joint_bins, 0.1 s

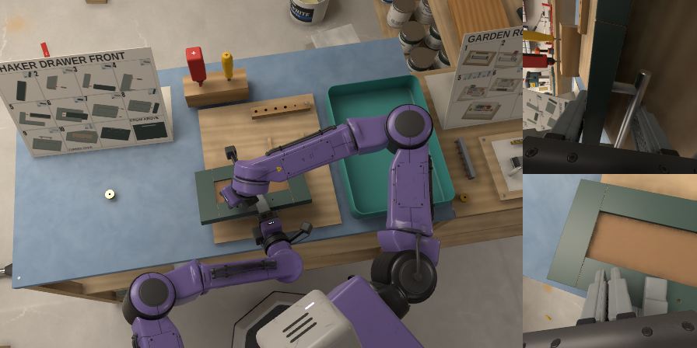R joints 103 50 72 121 62 80 54, 457 -123 980, 19 14 -97, -6 -99 -16, 6. L joints 84 -11 59 102 -18 103 -7, 416 -168 917, 85 -29 -44, -40 20 -90, 55. Torso joints 795. Base. Camera 163 23 2066, 26 -21 -94, -63 -78 0

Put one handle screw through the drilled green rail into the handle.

127 128 128 128 127 127 129 0 128 128 128 128 128 128 128 41 128 128 128 128
